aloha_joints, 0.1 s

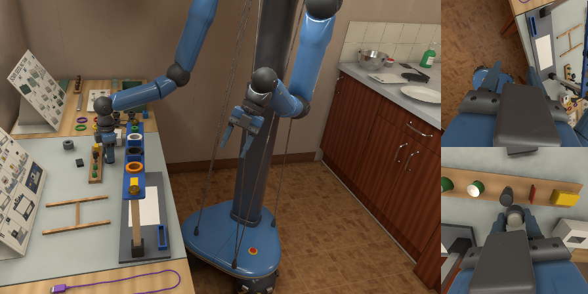R joints 28 14 67 0 -81 0, 459 -418 29, 0 0 -100, -47 -88 0, 41. L joints -8 -1 129 6 -104 26, 468 140 282, 38 -15 -91, 21 -95 25, 57. Torso joints 820. Base. Camera 1264 504 813, -76 -39 -52, -50 86 8
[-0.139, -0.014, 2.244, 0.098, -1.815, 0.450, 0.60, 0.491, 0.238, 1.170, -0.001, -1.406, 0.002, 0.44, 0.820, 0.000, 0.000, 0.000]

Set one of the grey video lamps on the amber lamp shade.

[-0.137, -0.016, 2.247, 0.099, -1.815, 0.449, 0.60, 0.488, 0.188, 1.333, 0.038, -1.515, -0.029, 0.33, 0.820, 0.000, 0.000, 0.000]
